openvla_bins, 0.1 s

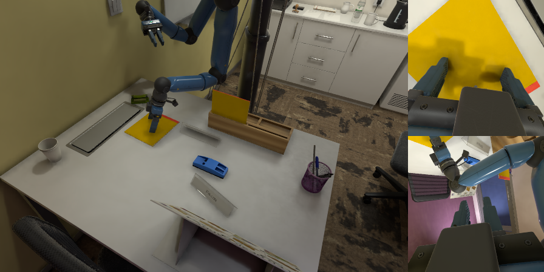R -224 -461 1224, 41 88 -24, 88 -31 37, 27. L -260 -62 1235, -34 73 59, -21 -67 71, 94. Base. Camera 1144, 3 -73 -68

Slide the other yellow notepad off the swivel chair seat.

128 128 128 128 128 128 72 133 120 136 128 126 125 255 128 128 128
